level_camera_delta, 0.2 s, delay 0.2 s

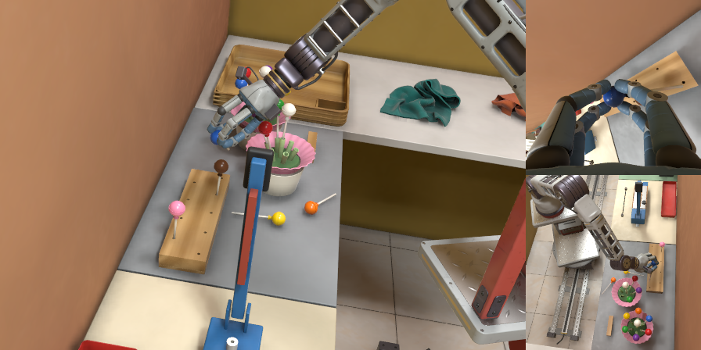R -14 692 1160, -67 69 -28, 37 64 68, 4, tips 19 -10 145, 18 10 146, -18 14 146, -18 -11 146. Base. Camera 896, 6 56 83, 99 -11 0

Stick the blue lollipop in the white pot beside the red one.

R585450478470489522496t499504499i500492496m500496499r500506498 B500500500
